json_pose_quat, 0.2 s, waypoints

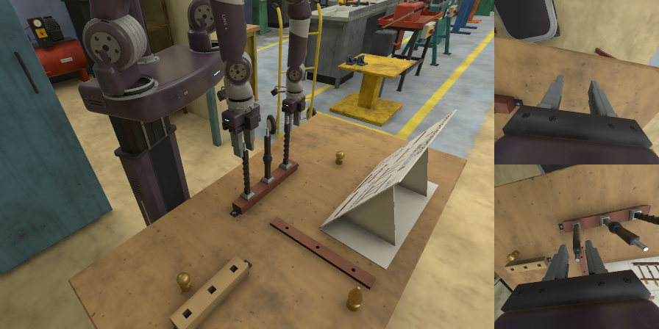R 308 -90 213, 1 0 -100, 34 94 0, 34. L 330 342 66, 0 -1 -100, 33 94 -1, 48. Base. Camera 588 -657 629, -35 72 -60, 92 40 -5
{"right": {"position": [0.308, -0.090, 0.213], "rotation": [0.005, 0.172, 0.985, -0.001], "gripper": 0.034}, "left": {"position": [0.330, 0.342, 0.066], "rotation": [0.001, -0.170, -0.985, 0.004], "gripper": 0.048}, "base": [0.000, 0.000, 0.000]}

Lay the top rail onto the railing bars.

{"right": {"position": [0.312, -0.093, 0.245]}, "left": {"position": [0.330, 0.342, 0.067], "rotation": [0.000, -0.170, -0.985, 0.003]}}
